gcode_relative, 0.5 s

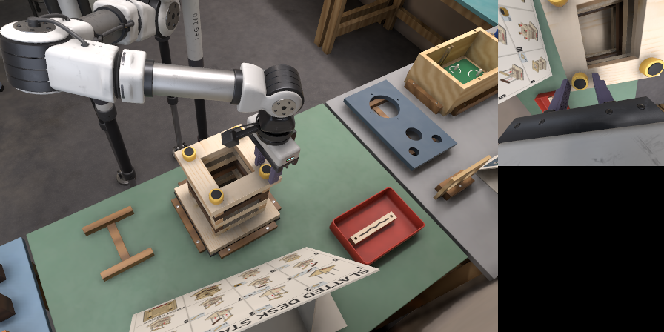R 663 48 207, 0 0 -100, -100 0 0, 42. Base. Camera 980 -242 841, -45 34 -83, 53 84 6

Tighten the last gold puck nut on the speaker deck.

G91 G1 X0.3 Y0.0 Z0.1 A0.2 B-0.1 C46.7 S42.2
